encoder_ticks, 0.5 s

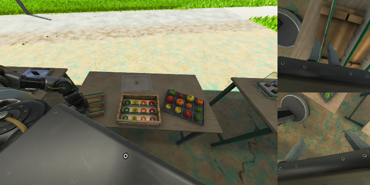R joints 157 33 -141 98 -81 50 -112, 461 -370 549, 0 0 -100, 91 -42 0, 110. L joints 85 91 -128 120 -51 -21 62, 232 528 64, 0 1 -100, 77 64 0, 22. Torso joints 850. Base. Head 26 52. Camera 118 34 719, 55 27 -79, 44 -90 0
3834,2424,439,3165,1127,2614,777,110,3010,3085,588,3418,1470,1812,2753,22,850,0,0,2048,2346,2640

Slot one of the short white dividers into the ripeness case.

3833,2424,439,3165,1127,2614,777,110,2969,3051,560,3385,1549,1806,2736,20,850,0,0,2048,2346,2640
